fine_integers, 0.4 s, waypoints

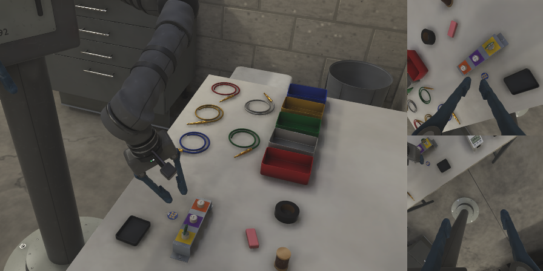R 400 -195 327, 0 0 -100, 16 -99 0, 124. L 614 103 79, 9 35 -93, -27 -89 -36, 22. Camera 1170 -301 744, -61 53 -59, 64 77 3
39953,-19520,32746,-31288,-2586,3,12400,61417,10303,7923,-27417,4022,-580,2231

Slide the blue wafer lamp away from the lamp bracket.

39949,-19514,32746,-31293,-2587,9,12400,60319,9141,7437,-30249,-6053,-41,1897
